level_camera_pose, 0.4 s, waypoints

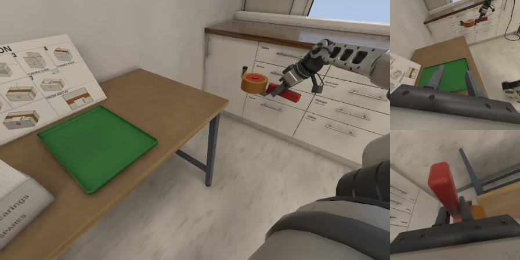R 341 340 624, -30 87 39, -80 0 -61, 22. L -352 159 196, 52 42 74, 59 45 -67, 50. Base. Head -34 41. Camera 427, 0 66 75, 100 0 0
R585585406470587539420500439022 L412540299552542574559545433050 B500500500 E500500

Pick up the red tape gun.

R585585406469586540420499439000 L412540299552542575559545433050 B469504358
